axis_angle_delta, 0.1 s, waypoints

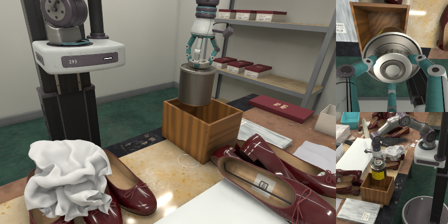R 385 293 314, -2 -2 -100, -46 -89 3, 58, tips 0 -35 122, 32 18 123, -31 18 122. Camera 830 -208 455, -68 58 -44, 63 77 5

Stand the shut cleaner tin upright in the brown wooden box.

position: 0.8 3.9 -0.6; rotation: 0.09 -0.32 0.94 1.3; gripper: 4.4; thumb: 0.0 3.2 -1.4; index: -4.0 -2.3 -2.4; middle: 4.0 -2.0 -2.3
